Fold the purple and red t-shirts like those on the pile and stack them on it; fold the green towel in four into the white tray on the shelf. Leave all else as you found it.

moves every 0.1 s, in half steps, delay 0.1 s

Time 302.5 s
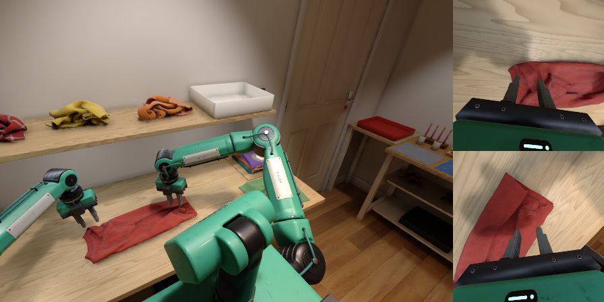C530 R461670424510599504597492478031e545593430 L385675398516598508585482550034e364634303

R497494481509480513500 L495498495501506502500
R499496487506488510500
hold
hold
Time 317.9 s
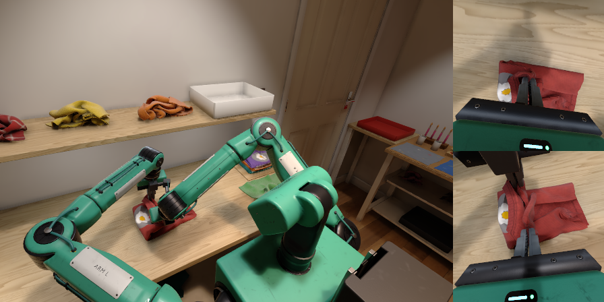C530 R450669406465579551586506551004e540582420 L433670431487599510587507548003e407625340

R518504509493490513500 L518502511488500515500
R525506517489486518500 L525506517482500520500
R527506517486484521500 L527508517480498524500
R527508515486484521500 L527508517480498524500
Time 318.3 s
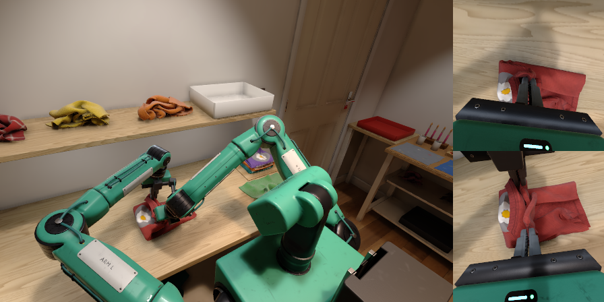C530 R453670408456578545582514556004e546582426 L435671433479598503586518547003e410623347

R527510515486484521500 L527508517480500524500e553470567
R527510515486484521500 L527508515479500526500e560458563
R527508515486484521500 L529508516479502526500e566458564
R529508516486486521500 L529508518480502524500e571464563
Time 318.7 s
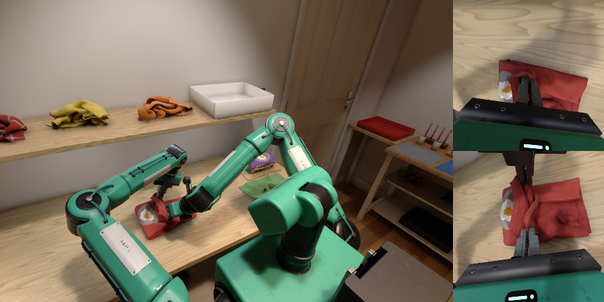C530 R457672411440573532571532562004e558585438 L440673437462592488581539543003e421617360

R529512516487486519500 L527510517480502524500e575468562
R527512515487484519500 L527510515480502524500e579476561
R525510515486484521500 L527510515480504524500e580482558
R526510513489488520500 L525510515480504522500e578488551
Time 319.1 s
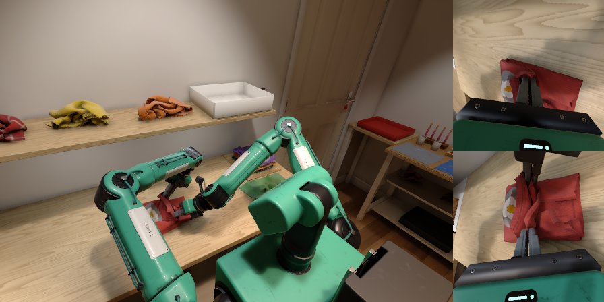C530 R463675415427566518559547566004e571594452 L446676441447581475573559535003e436610373

R522510510490490516500 L520508511485502517500e561500542
L511504505491502510500
hold
R499498496 L499498498
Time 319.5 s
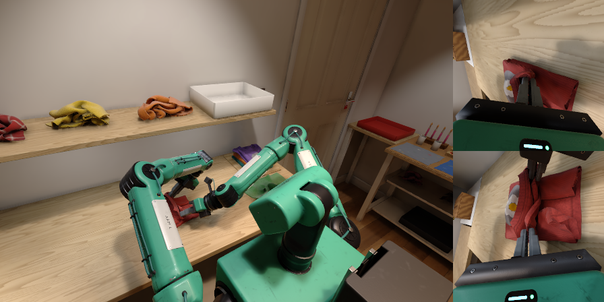C530 R467677418419558508548558566004e581606461 L450678444437570467566571525003e449609381

R500498498
hold
R504498501500498502500 L504498501
R507498504 L510498502500500502500
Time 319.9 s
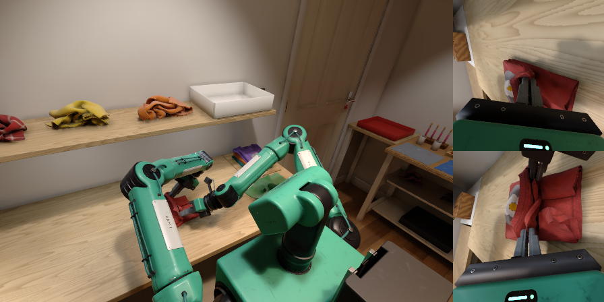C530 R467677418419558508548558566004e581606461 L450677444437570467566571525003e449609381

R513498505499498504500 L513500505499500504500
R515498506499496504500e523510508 L515500508499500504500
R515500508499496504500e525510508 L515498508499500504500
R515498508499498504500e525512508 L515498508499500506500
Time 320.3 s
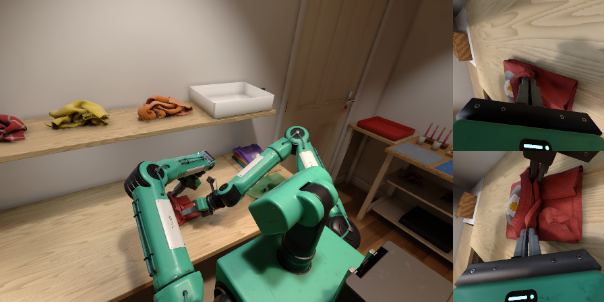C530 R470677419418556506546559566004e586608463 L452678445435569467564572525003e451609383

R513500505497498503500e521512507 L511498505
Re511506505 L506498501
hold
R499498496
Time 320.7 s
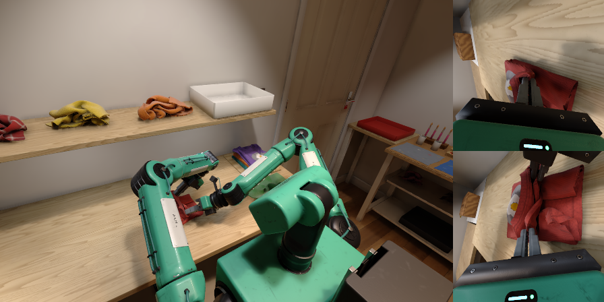C530 R472677421416555504543561566004e590609464 L454677447434567466562574524003e454610385

L500498498
hold
R500498498500500500513 L500498498500500500514
hold
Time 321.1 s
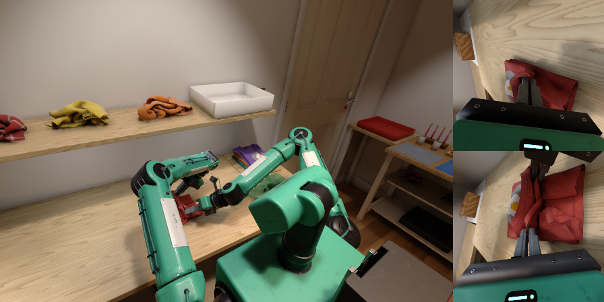C530 R472677421416555504543561566004e590609464 L454678447434567466562574524003e454610385

hold
L500498498
R502498500 L502498500
R513492507 L513492507
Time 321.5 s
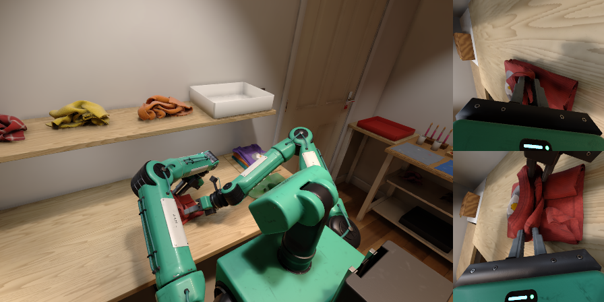C530 R472677421416555504543561566017e590609464 L454678447434567466562574524017e454610385

R527486515502500500504 L527486515500500500504
R534482519503502497500 L534482519503500497500
R536480521504506493505 L536480521508500494505
R532478521506508491500 L532478521511500490500
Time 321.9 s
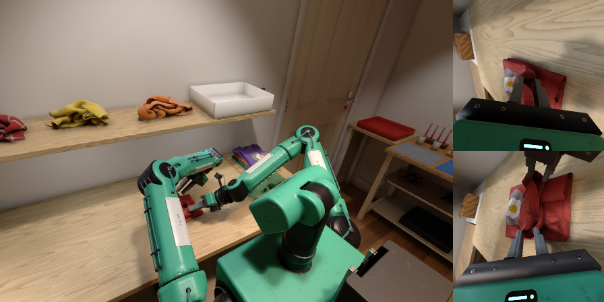C530 R478674425417556506545560566026e596607464 L460675451435568467563573525026e458611387

R530480520509508490500 L530478518513500489500e512492501
R519486513506506491500 L520484511510500492500
R507492504
hold
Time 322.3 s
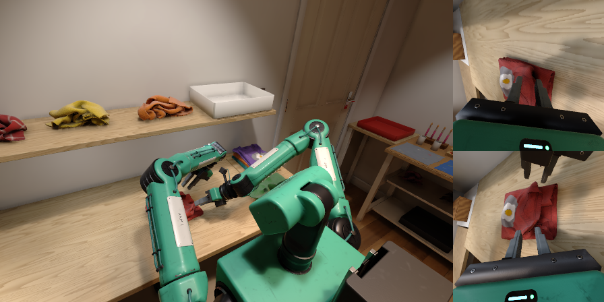C530 R483671428421560512551554567026e601598459 L465671454439574472568567531026e460609388

hold
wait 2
R499498496
R497498495 L499498496
hold
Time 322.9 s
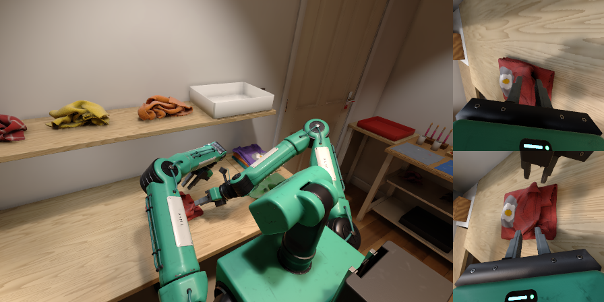C530 R483671428421560512551554567026e601597459 L465672454439574472568567531026e460609388

L499498498
hold
hold
R501498494499510498500 L499500498504508493500
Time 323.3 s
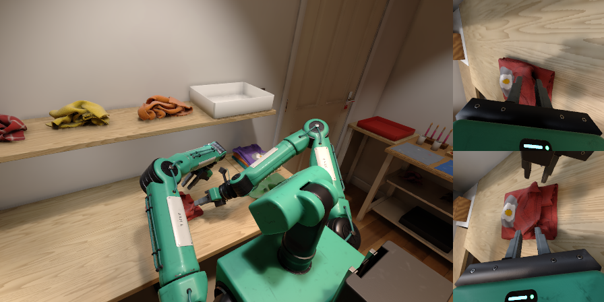C530 R482671428421560512551554567026e600597459 L465672454439574472568567531026e460609387

R502496492496520493504e472476487 L496500499505516487504
R499494489495528488500e460464478 L494500500507522481500
R499494487493530488500e454462472 L494500500506524477500
R501496488493532488500 L493502502506526475500
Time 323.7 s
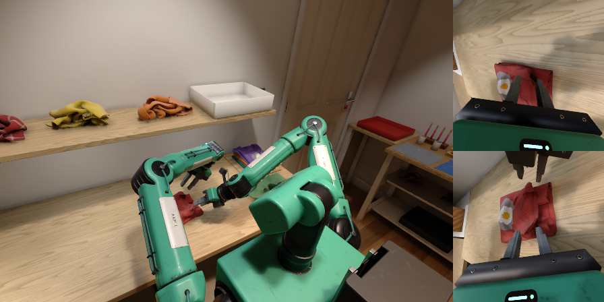C530 R482670427427565521564553556030e596593456 L464672454444581482577559524030e455607384

R500496492493532486504 L493500502508526475504
R498496491493534486500 L494502500508526475500
R498496491493534488500 L494502500506526475500
R498498491493532488500 L494502499506526475500
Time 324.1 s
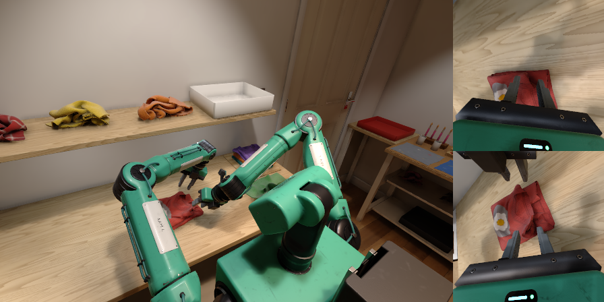C530 R482670425440573533579549536034e586585450 L463673455457590496590543511034e444607378

R498500493493532488503e455482472 L494500499506526475503e454512470
R496500493490532491500 L492498498502528476500
R494500492489530495500 L492498498498530477500
R493500494490530498500 L490502499497528479500
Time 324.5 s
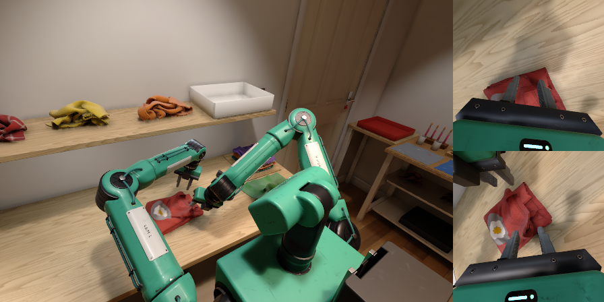C530 R481670424454579540588545513037e577581444 L461673455474596505596526493037e434610371

R491502494490530498503 L490502498497528479503
R491502494488530497500e467498485 L489500495497530479500
R491502494488530497500e466500487 L491502496497530479500
R491502494490530498500 L491502496497528479500
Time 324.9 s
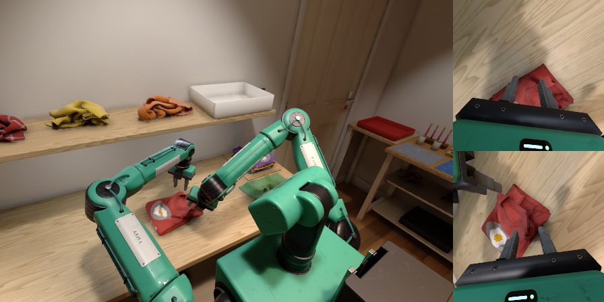C530 R479670423465584542590543489040e571581442 L459674455491599506595511471040e427615367

R491504494490530498503 L491502496495528478503
R491504494488530497500 L489502495495530478500
R491502494488532497500 L492502492497530479500
R491502494490532498500 L494500490497530481500e490524498
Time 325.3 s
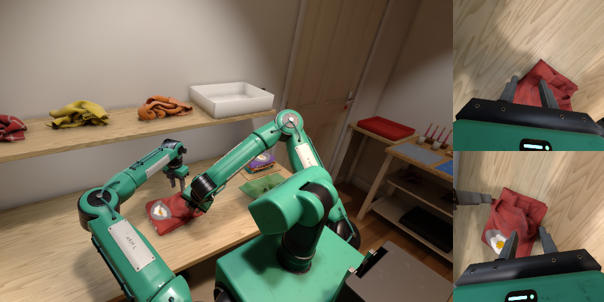C530 R477671422476588541586539466043e564582439 L456675454508600503587495452043e423621365

R491504494490530499503 L495500488496530483503e495522503
R493506496488532499500 L492500490494532484500e500518506
R495508497487534501500 L493504488493532488500e502522509
R493510496487534501500 L495504488492532490500e505522512
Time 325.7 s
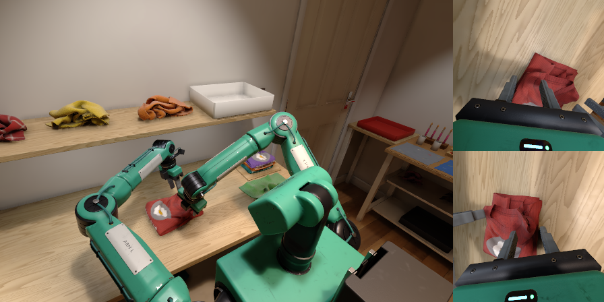C530 R475673421487592538575534444046e559584438 L455675452521598496573482434046e421625364

R493512496487532501500 L497504487494532490500e507518514
R492510498487530501500 L497502487494530490500
R494508499490524499503 L497502489496524493503
R499504498496514501500 L500500494497514495500
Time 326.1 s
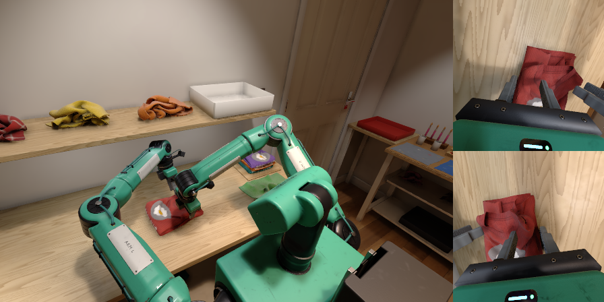C530 R473675420494595531560528425048e555587438 L453676449526596487555474420046e421629366

R500500498
R502498499500500500500
hold
hold
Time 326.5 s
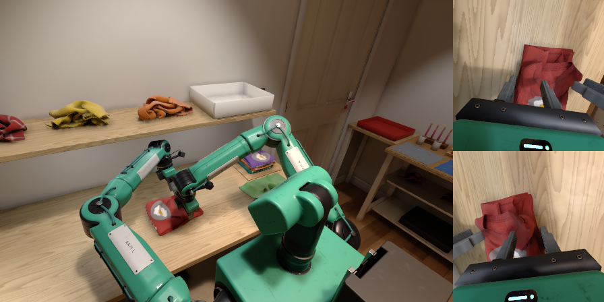C530 R473676420496595530557527423049e554588438 L453677449527595485551473418049e422630366

hold
hold
hold
R504498501 L504498501
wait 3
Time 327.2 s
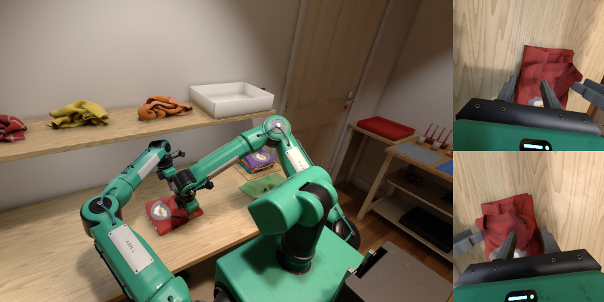C530 R473676420496595530557527423049e554588439 L454677449527595485551473419049e422630367

R500508500 L502506499
R500516500500500500497 L501516496500500500497
R498524501 L501524496
R498526501 L501526494
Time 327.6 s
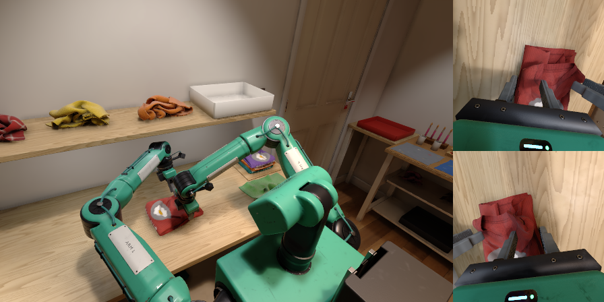C530 R473678420496595530557527423046e554589439 L453679449527595485551473419046e422631366

R500528502e487512501 L503526495
R500526500 L503526495
R500524500 L503524497
R502520500 L503520497
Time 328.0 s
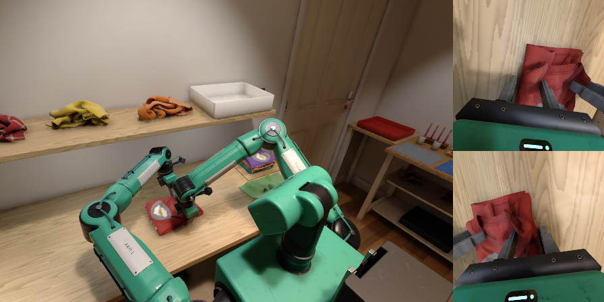C530 R472684421496595530557527423046e551591439 L454685448527595485551473418046e421634366

R502510500 L502510499
hold
hold
R500502502500500500491 L503500497500500500491
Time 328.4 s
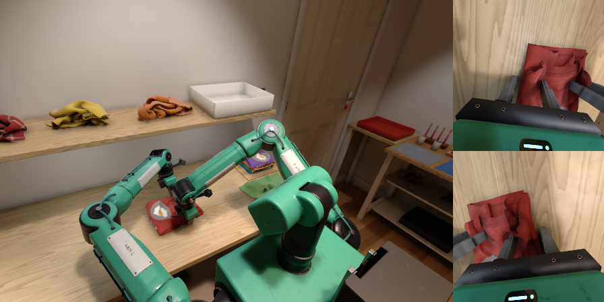C530 R472686421496595530557527423046e550592439 L454687448527595485551473419046e420635366

R499504504500500500482 L503502495500500500482
R499504504 L503502495
R500502502500500502490 L503502495500500500490e501496502
R499502504500500502490 L505502495500500500490
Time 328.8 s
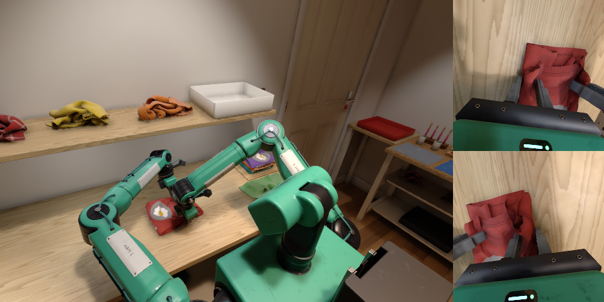C530 R472687422496595530557527423019e550593439 L454687447527595485551473419020e420636365

R499502504500500500491 L505502495500500502490
R499504504500500500491 L505504495500500502491
R500506502
hold
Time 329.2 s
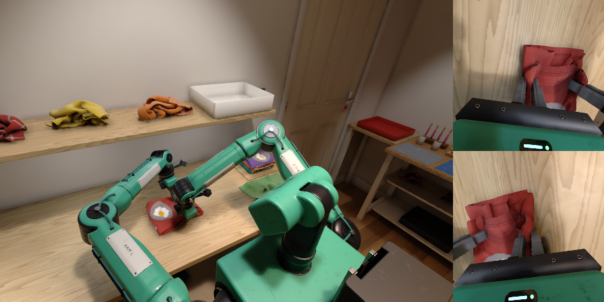C530 R471687423495595530557528423011e550593440 L455687446527595484551472419011e420634365

R500504502500500498494 L502506499502500500494
R502506500500500498494 L502506499502500500494
R502508499 L500508498
hold
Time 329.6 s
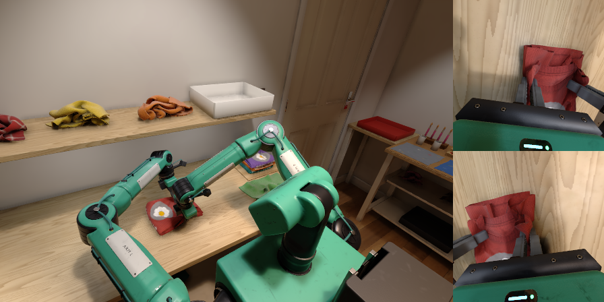C530 R471687423495595531557528423007e550593440 L455687446527595485551473419007e419635364

hold
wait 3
R511488499506496493500 L507488498504498493500
R519470497511492488500 L514470493506496485500
R532460489516486486500 L521462483509488480500
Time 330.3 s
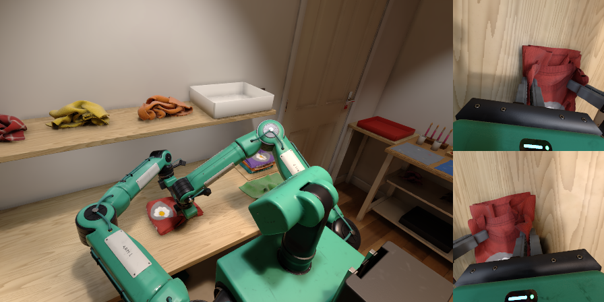C530 R472685423497594533559529425007e550592439 L456686446530594486551472419007e419635364

R546458483519480484500 L529458474512482478500
R550460482520478485500 L533460469514480479500
R549464486519476484500 L533464469513478481500e465506444
R544470490516474486500 L528470472513476483500e467502442
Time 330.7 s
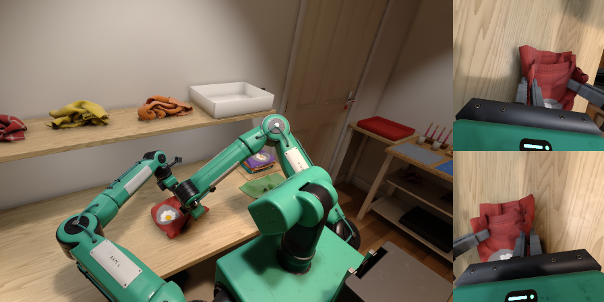C530 R480677420501589546572531438007e552585433 L462678441545589499556471423007e412636354

R538472495515472489500 L521470474514474487500
R535472499515472491500 L517470475513472489500
R533472500515472491500e526472488 L514470477513470489500
R531474502515470491500e526474488 L514472479513472489500
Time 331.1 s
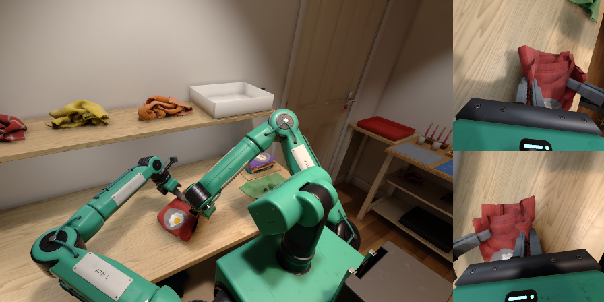C530 R488672419498583556585531457006e556578430 L466672435551584517568472432007e406636342

R528472505515470491500 L511472480513472489500
R527470509515470491500 L510470484513472489500
R524470510515472491500 L510468486513470491500
R519468513514470495500 L512468486514470493500
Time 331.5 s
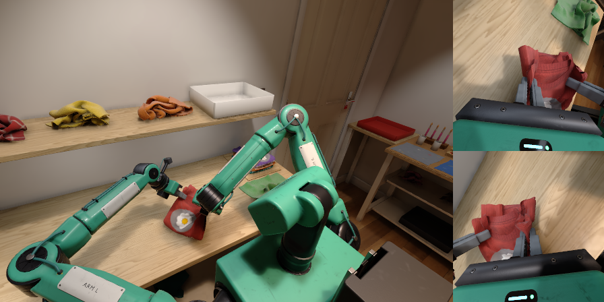C530 R494665421489576564594528483006e565571428 L468666431552577538580473446007e401636328

R514468516511468497500 L510468486513470497500
R514464518511468499500 L509466488511468499500
R513464520511468499500 L507464487511468499500e500466469
R511462521511468499500 L507464489511468499500
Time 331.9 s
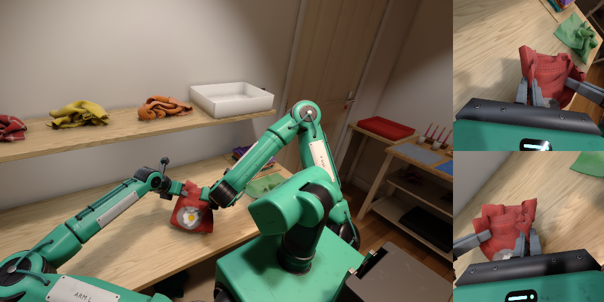C530 R496658425474571566596527508006e576569431 L469659429543572555590475463007e399631320

R509462523513468499500e563492512 L505460489513468499500
R506462524513468499500 L506460493513468499500
R506458524513470499500 L503458495511468499500
R504458524511468499500 L500458500508468500500
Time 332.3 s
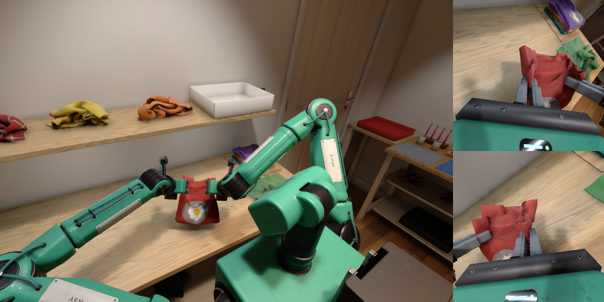C530 R497651429462566565592525529006e586568432 L470652427531566568595477480007e400626316

R500458525508468500500 L498456501510468502500
R497456528508468502500 L497456503509466504500
R492454531509468504500 L499454504507466504500
R489452534509466504500e570526524 L499452506507466504500
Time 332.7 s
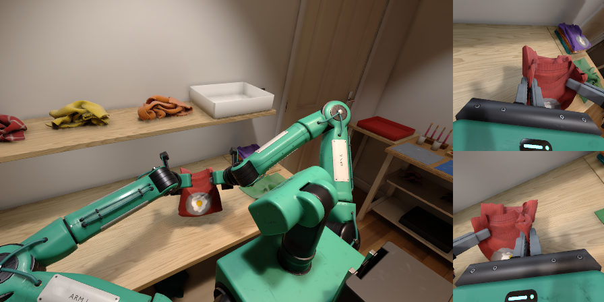C530 R496642435447562558583523551006e601570437 L469643428512562578598478502007e401619316

R487452536507468504500e564528523 L499450504507468504500
R485454533505470503500e553526520 L501454504507472504500
R489462528506476501500e539524516 L501462502508476502500
R494476517504486501500e520514509 L500478502504484501500
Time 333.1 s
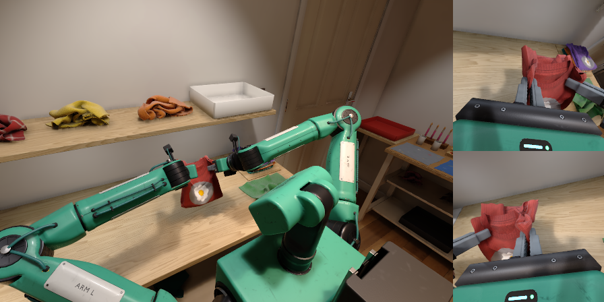C530 R494633442434557548569521569006e615576442 L469633429494557582596480521006e405611321

L500492498
hold
R500498498
hold
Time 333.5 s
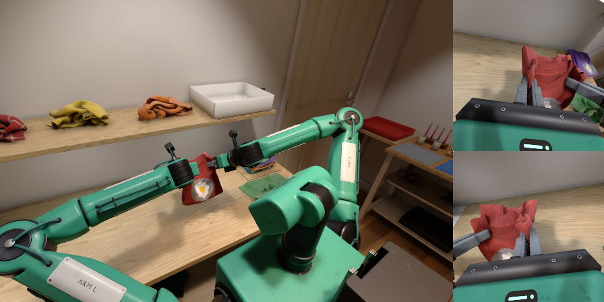C530 R493631444432557546566521572006e617577443 L469632429490557582594479526006e406608323

hold
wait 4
B500496500
B500489500
B499480500
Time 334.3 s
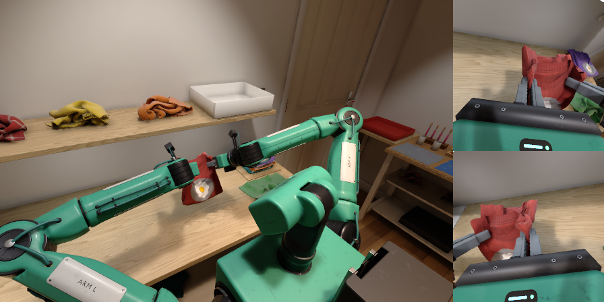C530 R493631444432557546566520572006e619577444 L469632430490556582594479526006e408608324

L506498501 B499471499
B499462499
B498455499
B498448500
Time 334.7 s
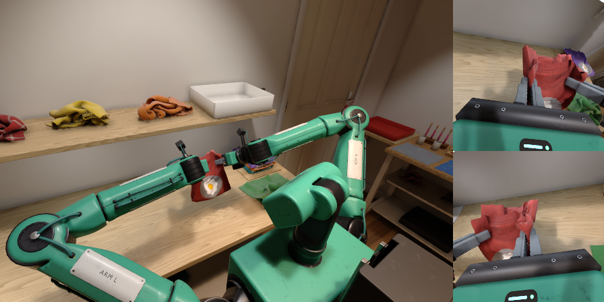C530 R505631452432557547566521572006e632577451 L481632437490557582595479525006e421608332

B498441499
B498436499
B497432499
B497429499
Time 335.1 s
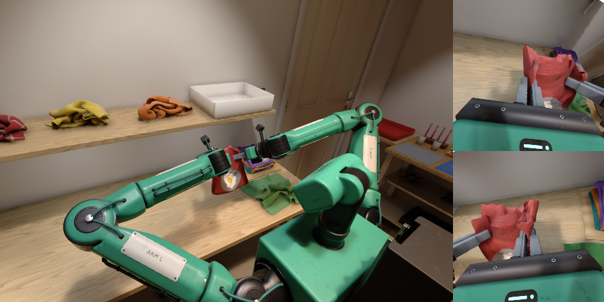C530 R523631463432557547567521572006e648577461 L499632448491557582595479525006e437608342

B497428499
B497428499
B497428499
B498430499
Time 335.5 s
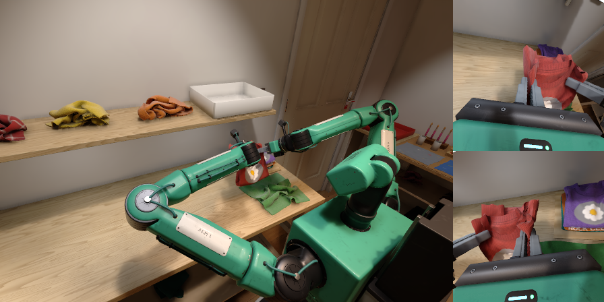C530 R550631479432557547567521571006e674577476 L526632464491557582595480525006e462608358

B498434499
B498439499
B498444499
B498451499
